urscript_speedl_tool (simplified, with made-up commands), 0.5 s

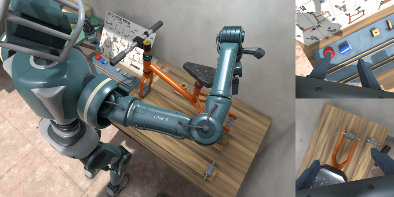R 322 618 522, 31 95 -2, -4 -1 -100, 110. L -325 946 1083, 22 98 4, 25 -1 -97, 56. Base. Camera 1106, 0 82 57, 100 0 0

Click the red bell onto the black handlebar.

right: speedl(in_tool([0.000, 0.000, 0.000, 0.00, 0.00, 0.00]), a=5)
right: rq_move(1)
left: speedl(in_tool([-0.081, -0.081, 0.156, -0.03, 0.05, 0.21]), a=5)
left: rq_move(125)
set_base([0.000, 0.000, 0.000])
